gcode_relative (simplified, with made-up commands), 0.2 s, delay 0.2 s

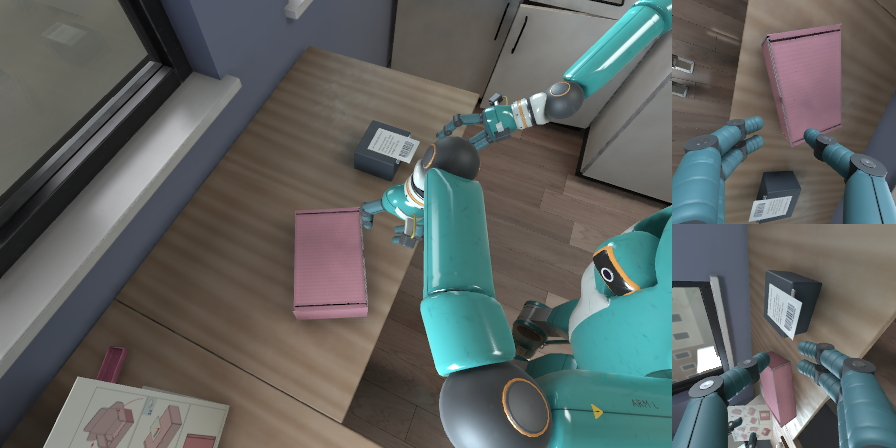R 528 -119 145, 72 44 -54, -47 -27 -84, 30, tips 0 -24 145, 12 23 147, -12 22 146. L 520 182 194, 30 12 -95, 88 35 32, 44, tips 0 31 145, 12 -30 147, -12 -30 147. Base. Camera 388 484 824, 30 -36 -88, -82 -57 -4

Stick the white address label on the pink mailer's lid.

T1 G91 G1 X3.8 Y0.9 Z-10.2 A0.3 B-0.1 C-0.6 S29.8
T2 G91 G1 X27.2 Y29.4 Z-2.9 A0.2 B-0.9 C3.5 S44.1
